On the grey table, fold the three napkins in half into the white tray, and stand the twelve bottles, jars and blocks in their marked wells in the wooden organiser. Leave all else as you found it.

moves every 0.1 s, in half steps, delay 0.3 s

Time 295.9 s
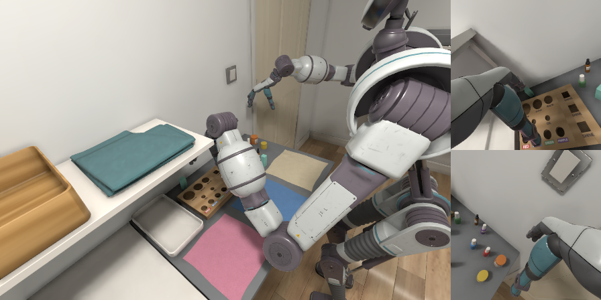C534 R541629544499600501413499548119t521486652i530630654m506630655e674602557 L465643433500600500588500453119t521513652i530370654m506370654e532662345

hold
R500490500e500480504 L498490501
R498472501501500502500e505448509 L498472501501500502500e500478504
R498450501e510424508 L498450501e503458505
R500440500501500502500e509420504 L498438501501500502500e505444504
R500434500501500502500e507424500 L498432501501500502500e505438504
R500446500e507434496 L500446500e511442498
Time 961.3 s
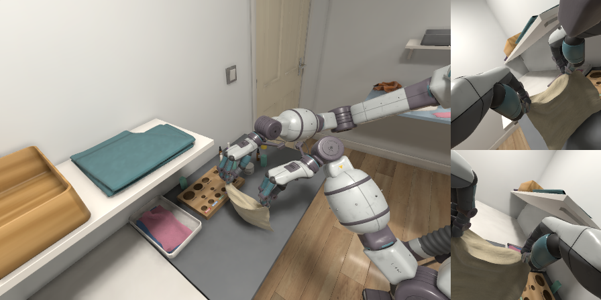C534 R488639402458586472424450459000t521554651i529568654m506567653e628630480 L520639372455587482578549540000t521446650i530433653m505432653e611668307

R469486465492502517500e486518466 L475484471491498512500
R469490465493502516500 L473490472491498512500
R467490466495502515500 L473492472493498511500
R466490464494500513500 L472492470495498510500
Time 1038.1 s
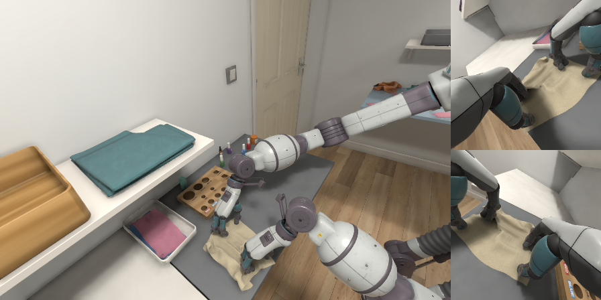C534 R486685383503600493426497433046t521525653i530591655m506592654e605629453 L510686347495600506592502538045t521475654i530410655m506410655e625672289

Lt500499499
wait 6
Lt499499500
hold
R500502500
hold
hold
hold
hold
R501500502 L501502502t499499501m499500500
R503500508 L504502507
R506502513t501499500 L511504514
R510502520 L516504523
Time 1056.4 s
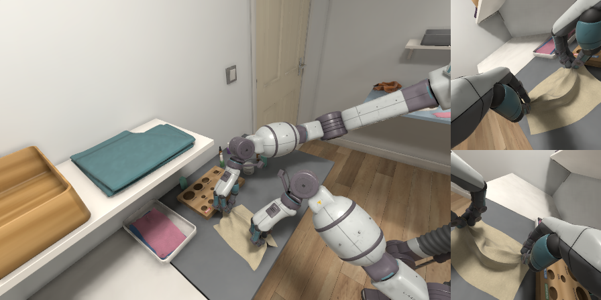C534 R486671396498599490425492434000t522552651i530568654m506570653e609627463 L516671361491600502588507548000t522448650i529429653m506428652e615670297

R486464492490508514500 L490464492493500511500
R484466489490506514500 L489468490491500512500
R480470487491506515500 L488470488491498512500i500506498
R477474481492506514500 L486472485491498512500
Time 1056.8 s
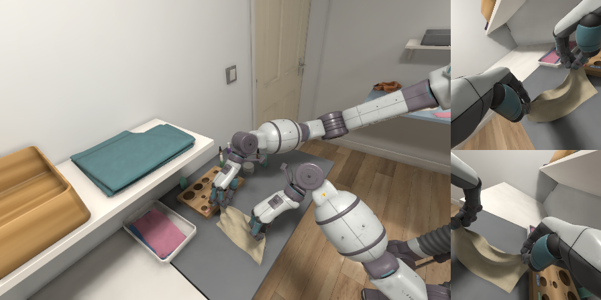C534 R483662395488598483423480439000t522552651i530568654m506570653e611628465 L515662360482598497586517548000t522448650i529429653m506428652e612668295

R475474478492506514500 L481474481490498514500
R472476473492506517500 L476476477490498514500
R471478468492508517500 L473478475490498514500e482486471
R468480468492508514500 L472480473491500515500e483486468
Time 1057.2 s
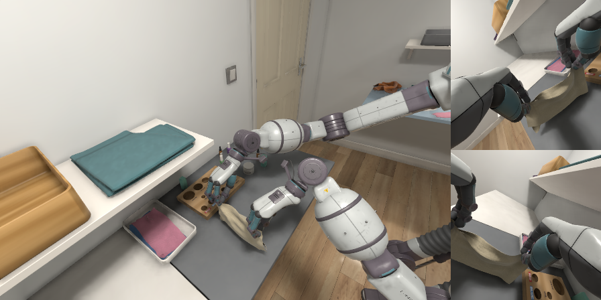C534 R478655391478595478423469444000t522552651i530568654m506570653e611630463 L512655357473596490584528547000t522448650i529429653m506428652e609666293

R466480467492506514500 L470482471491500515500e487488471
R466488464492506517500 L470488471491498512500e490492473
R467490466492506517500 L470490471492498514500
R468496468492506514500 L472494473492498514500
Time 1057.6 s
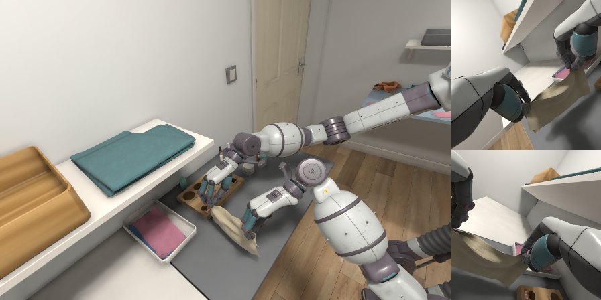C534 R471650385466590474425457450000t522552651i530568654m506570653e610633457 L505650351463591483580540545000t522448650i529429653m506428652e605664287

R467498469494506513500e490506469 L472496473491500512500
R467500466494506513500 L470496471493500511500
R467498469494504513500 L470498471495500510500
R467500466494504513500 L472500473494500509500
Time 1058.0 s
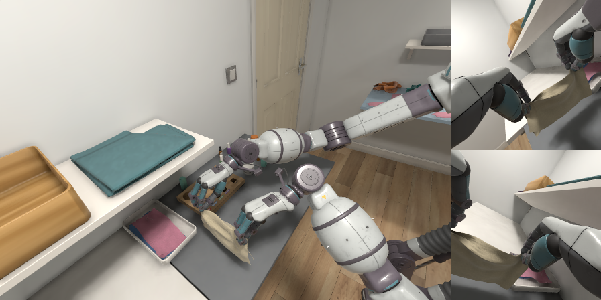C534 R464648377456585470428447456000t522552651i530568654m506570653e608635450 L499648345455586476575551543000t522448650i529429653m506428652e604662281

R467500469496504512500 L470500471494500509500e493488474
R467502466496504512500 L469500472495500510500e493488474
R466500467496504512500 L468498471495500510500e494488475
R468502468495504510500 L472500473495500510500e496490479
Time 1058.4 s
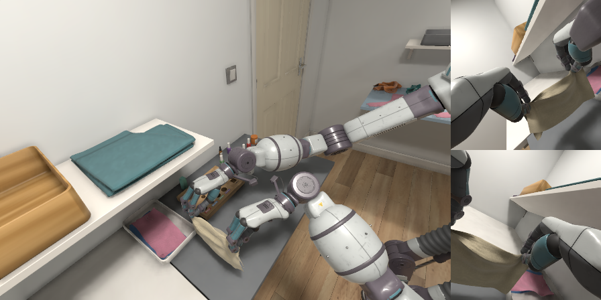C534 R456647370448579468432439460000t522552651i530568654m506570653e605635442 L492648339450582472571558540000t522448650i529429653m506428652e603660276

R470500471495504510500 L475500475494500509500e496492482
R477502479495502508500 L481502481495500508500e498494485
R483500484497502507500 L485500488
R491498494 L491498494499500503500
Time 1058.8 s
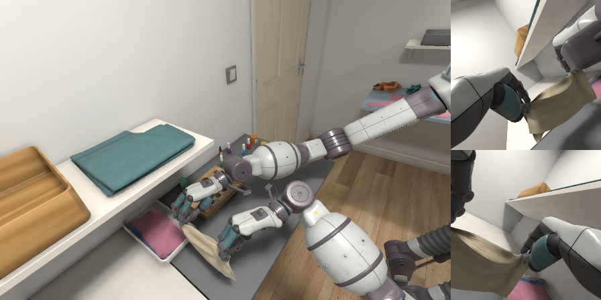C534 R449647364441574466436432464000t522552651i530568654m506570653e601634435 L486647333444577468567564538000t522448650i529429653m506428652e602658272

hold
hold
hold
R500500500
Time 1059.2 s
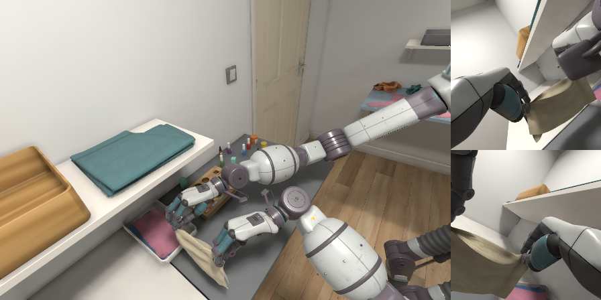C534 R446648361438571466438429466000t522552651i530568654m506570653e599633433 L483647330442574467565567537000t522448650i529429653m506428652e602657270

hold
hold
hold
hold
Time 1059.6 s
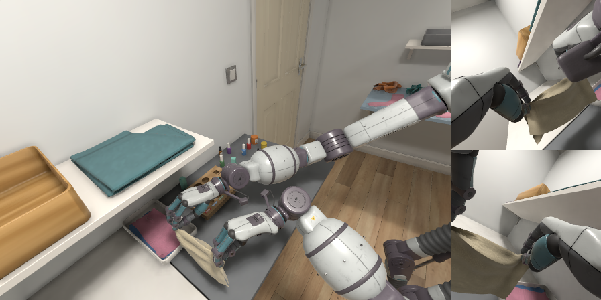C534 R446647361438571466438429466000t522552651i530568654m506570653e599633433 L483647330442574467565567537000t522448650i529429653m506428652e602657270

hold
hold
B504500500
B513500500
B525500500
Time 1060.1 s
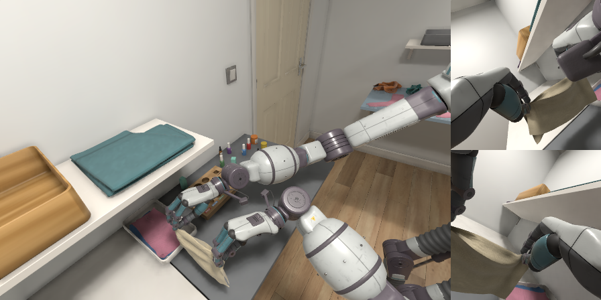C534 R446647361438571466438429466000t522552651i530568654m506570653e599633433 L483647330442574467565567537000t522448650i529429653m506428652e602657270

B538500500
B549500500
B558500500
B563500500
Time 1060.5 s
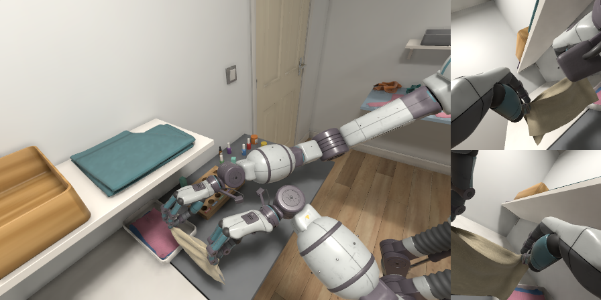C534 R438646363438571466438429466000t522552651i530568654m506570653e591633435 L475646332441574467564567537000t522448650i529429653m506428652e593657273

B566500501
B566500501
B563500500
B558500500
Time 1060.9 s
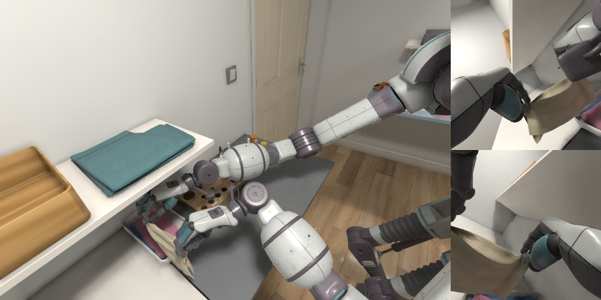C534 R412647370438571466438429466000t522552651i530568654m506570653e566633442 L449647340442574467565567537000t522448650i529429653m506428652e568657280

B550500500
B540500500
B529500500
B516500500
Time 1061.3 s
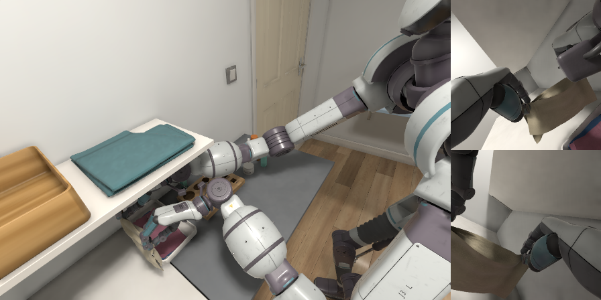C534 R387648377438571466438430466000t522552651i530568654m506570653e541633449 L425648347442575467565567537000t522448650i529429653m506428652e544657287

hold
hold
hold
hold
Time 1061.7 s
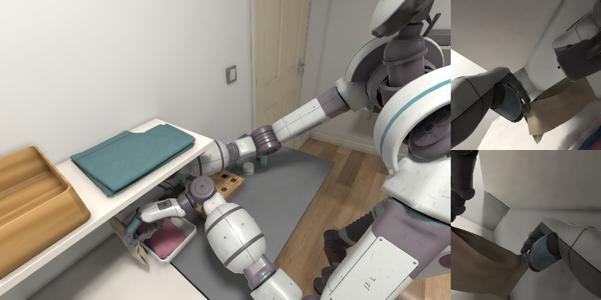C534 R379648380439571466437430466000t522552651i530568654m506570653e533633452 L417648349442575467565567537000t522448650i529429653m506428652e536657289

hold
hold
hold
hold
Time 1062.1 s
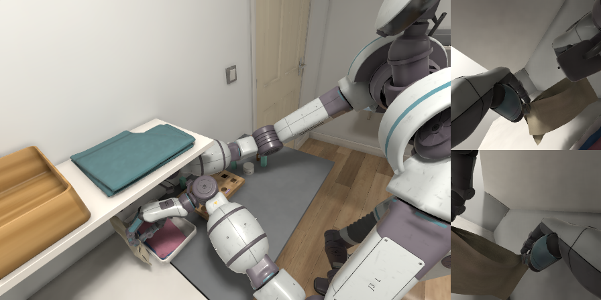C534 R381647379438571466438429466000t522552651i530568654m506570653e534633451 L418647349442574467565567537000t522448650i529429653m506428652e537657289

hold
hold
hold
hold
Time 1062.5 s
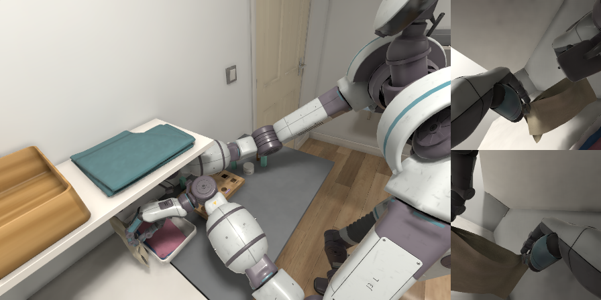C534 R380647379438571466438429466000t522552651i530568654m506570653e534633451 L418647349442574467565567537000t522448650i529429653m506428652e536657289

hold
hold
R498504501502500499500 L498508501501500497500
R495510503502500496500 L494518501502500496500
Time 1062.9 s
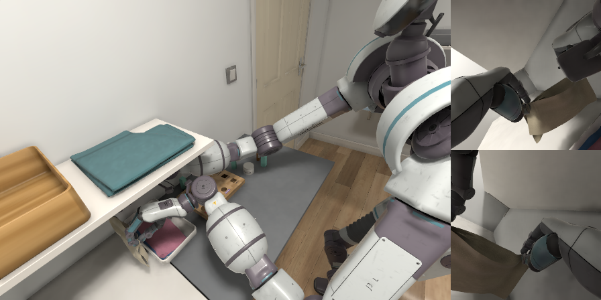C534 R380647379438571466438429466000t522552651i530568654m506570653e534633451 L418647349442574467565567537000t522448650i529429653m506428652e536657289

R492514503503500493500 L491528501504500495500
R492516503503500493500 L489532502505500492500
R492518503505500492500 L490534504505500492500
R493518504505500492500 L492534503505500492500
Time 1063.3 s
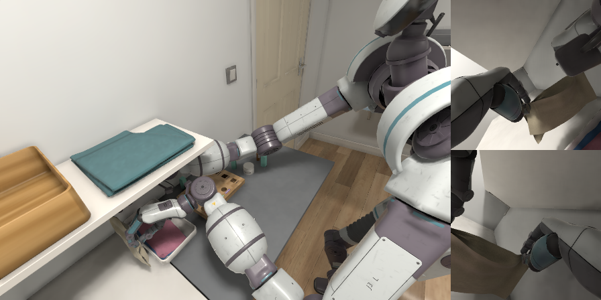C534 R380649380440573467436431465000t522552651i530568654m506570653e533632451 L417651349444576468566565538000t522448650i529429653m506428652e537658290

R494516501505500492500 L494534501505500490500e499500503
R497520502505500492500 L496530500505500490500
R497518502505500492500 L496526500505500492500
R500518504505502492500 L499524503505502492500
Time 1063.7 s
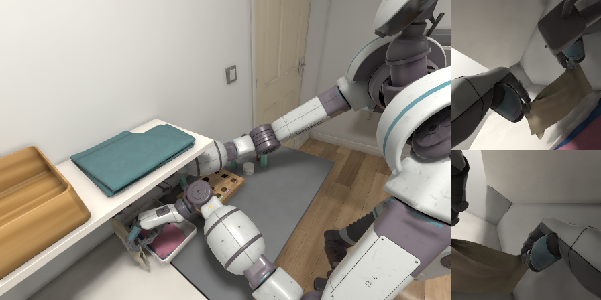C534 R378653380443576469433435464000t522552651i530568654m506570653e531630450 L415657349448580470569560540000t522448650i529429653m506428652e537659292

R504514507505502492500 L505518509503502493500
R510514513503500493500 L511514514503502493500
R515514521503500493500 L517514520504500495500
R520514528504502495500m501499499 L520512525502500496500
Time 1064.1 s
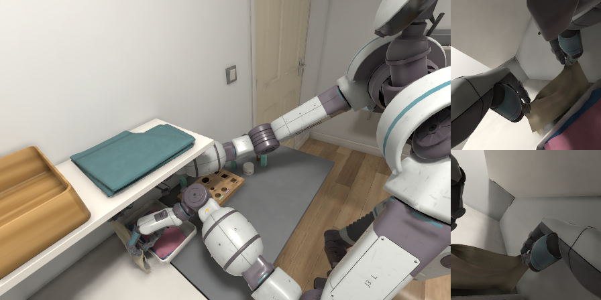C534 R379657381448581472429441462000t522552651i530568654m506570653e530629448 L415663350453584474574554541000t522448650i529429653m506428652e538659293

R524514532504502495500 L522512529501502494500
R526514531501500494500m500499500 L523510530501502494500
R526514531501500494500 L523512530504500495500e504506514
R522516529503500493500 L522514529504500495500
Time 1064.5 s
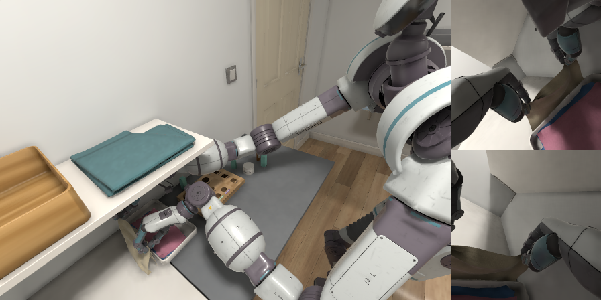C534 R383660387451583475426445461000t522552651i530568654m506570652e533632453 L419666355456587476576550542000t522448650i529429653m506428652e539661296

R521516527505502492500 L519512523
R519514523503502493500i500491497 L518512522501502494500
R519516523503500493500 L518512522
R517516524503500493500 L517512520502502496500
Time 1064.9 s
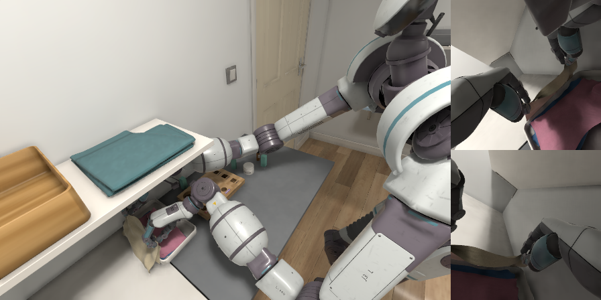C534 R388663393455586477424449460000t522552651i530568654m506570653e537634458 L424669361459588478577547543000t522448650i529429653m506428652e541662299

R519518523503500493500 L517514520502500496500
R519518523503502493500 L515512521502500496500
R517516524505502492500 L515514521502502496500
R516516523504500491500 L516514518502502496500
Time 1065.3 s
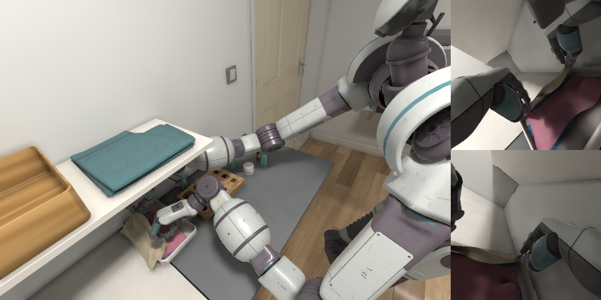C534 R392667398459588479421453460000t522552651i530567654m506570653e540636462 L428672366461590479579544542000t522448650i529429653m506428652e542664302

R517520520502500492500 L516514518502500496500
R517520520503500493500 L516514518502500496500
R518522522505500492500 L513514518e501502506
R518520522505500492500 L513514518501500497500
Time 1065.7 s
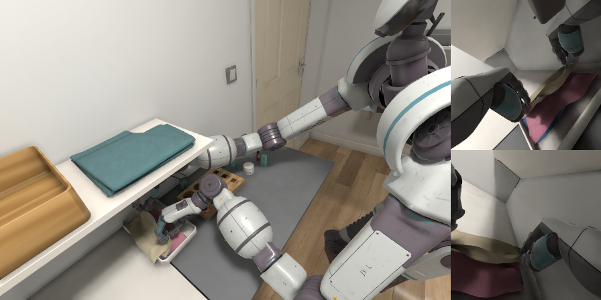C534 R396671403463591481419459459000t522552651i530567654m506570653e542637465 L431674370464591481581541543000t522448650i529429653m506428652e544665305

R516520518505500492500 L511512514501500494500
R512520516503500493500 L510512513
R510514513501500494500 L508508509
R508512509501500494500 L507508507
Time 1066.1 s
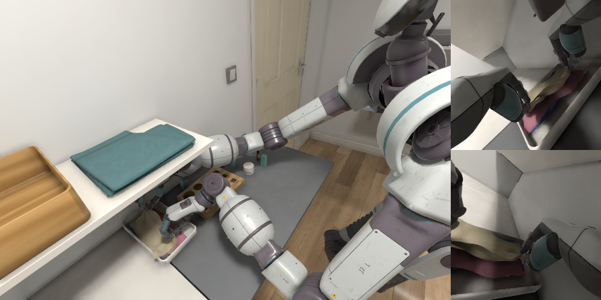C534 R400675408468593484417464458000t522552651i530567654m506570653e544638468 L434677374466592482582538543000t522448650i529429653m506428652e545666307

R503506505
hold
hold
hold
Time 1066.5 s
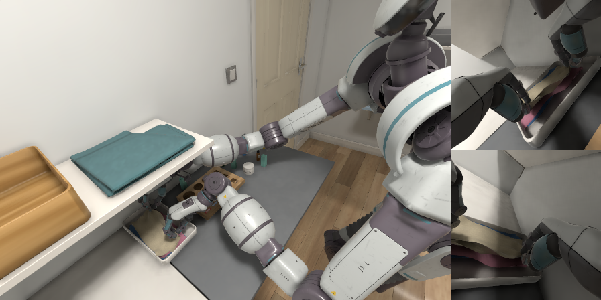C534 R401678410471595485415468458000t522552651i531567654m506570653e545638469 L435679375467593482582538543000t522448650i529429653m506428652e546667308

R501500502502500499500 L502500503502500499500
R503502505502500496500 L506502506502500496500
R506504506504500495500 L508502509503500493500
R506504506505500492500 L509504511503500493500
R505504504504500491500 L509504511505500492500
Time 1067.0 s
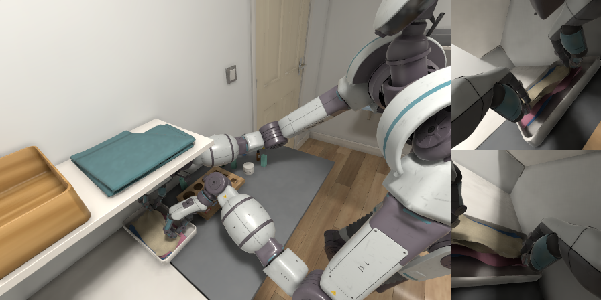C534 R402678410472595486415469457000t522552651i531567654m506570653e545637469 L436679376468593483582536543000t522448650i529429653m506428652e546667309

R500504504504500491500 L508504509505500492500
R502506503505500492500 L506504510505500490500
R501504502505500492500 L505504509505500490500
R501506502503500493500 L504504507504500491500
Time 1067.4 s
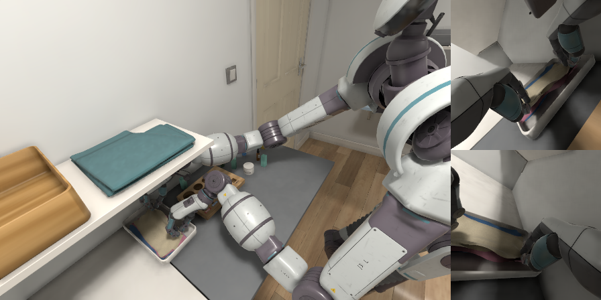C534 R403679411478597489413475456000t522552651i531567654m506570653e543636469 L438680378473595486584531544000t522448650i529429653m506428652e546668311

R498504501502500496500
L501502502501500497500
L500500500502500499500
L500500500
